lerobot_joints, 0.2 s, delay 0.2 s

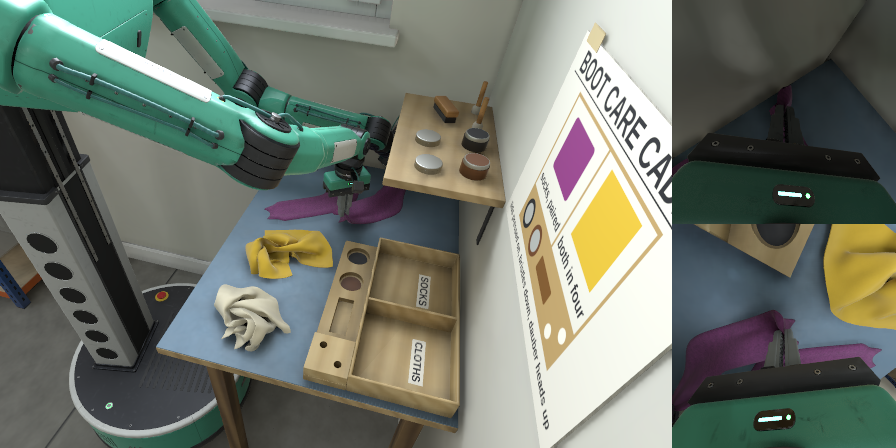R joints 62 -5 -102 56 -109 68 132, 570 113 55, 0 -1 -100, -90 -44 1, 4. L joints 28 12 -19 60 -17 -57 59, 755 354 57, 56 41 -72, 59 -81 -1, 3. Torso joints 840. Base. Camera 547 -704 731, 1 75 -66, 100 5 7
{"right_j1.pos": 62.5, "right_j2.pos": -5.4, "right_j3.pos": -102.5, "right_j4.pos": 55.6, "right_j5.pos": -109.1, "right_j6.pos": 68.0, "right_j7.pos": 132.0, "right_grip.pos": 3, "left_j1.pos": 28.4, "left_j2.pos": 11.9, "left_j3.pos": -19.1, "left_j4.pos": 60.1, "left_j5.pos": -17.4, "left_j6.pos": -57.2, "left_j7.pos": 58.5, "left_grip.pos": 3, "t1.pos": 840.3, "forward.pos": 0.0, "left.pos": 0.0, "turn_left.pos": 0.0}

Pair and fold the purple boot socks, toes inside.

{"right_j1.pos": 64.9, "right_j2.pos": -3.0, "right_j3.pos": -102.1, "right_j4.pos": 65.1, "right_j5.pos": -109.6, "right_j6.pos": 71.4, "right_j7.pos": 138.2, "right_grip.pos": 5, "left_j1.pos": 24.5, "left_j2.pos": 14.0, "left_j3.pos": -17.9, "left_j4.pos": 71.2, "left_j5.pos": -15.5, "left_j6.pos": -63.6, "left_j7.pos": 55.7, "left_grip.pos": 5, "t1.pos": 840.3, "forward.pos": 0.0, "left.pos": 0.0, "turn_left.pos": 0.0}
